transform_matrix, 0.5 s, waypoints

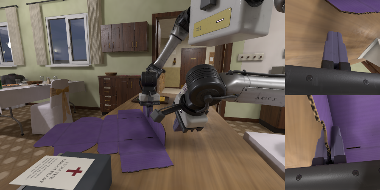R 359 -69 45, 0 0 -100, 99 -16 0, 3. L 365 191 85, -9 -57 -82, -13 -81 57, 0. Base. Camera 614 524 262, -34 -92 -18, -94 35 0
right matrix: 0.165 0.986 0.003 0.359 0.986 -0.165 -0.002 -0.069 -0.001 0.004 -1.000 0.045; gripper: 0.003
left matrix: 0.987 -0.130 -0.090 0.365 -0.158 -0.809 -0.566 0.191 0.001 0.573 -0.819 0.085; gripper: 0.000
base: 0.000 0.000 0.000

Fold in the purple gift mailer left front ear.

right matrix: 0.166 0.986 -0.001 0.359 0.986 -0.166 0.000 -0.069 0.000 -0.001 -1.000 0.044; gripper: 0.000
left matrix: 0.986 -0.137 -0.095 0.376 -0.166 -0.808 -0.566 0.161 0.001 0.573 -0.819 0.047
